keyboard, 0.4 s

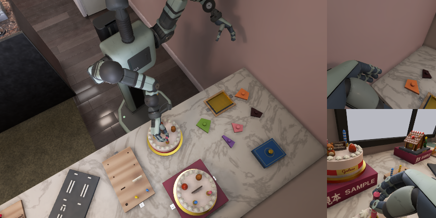R -33 971 321, 59 73 -35, -48 -3 -88, 5, tips 12 32 104, 19 50 105, 4 49 105, -8 36 47. L 306 869 857, 1 65 -76, -98 -15 -14, 81, tips 13 10 103, 18 -89 104, 3 -89 105, -11 -90 102. Base. Camera 1133, -4 90 44, 100 5 0

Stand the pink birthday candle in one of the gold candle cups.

R> f7 w2 k1 j2 x5
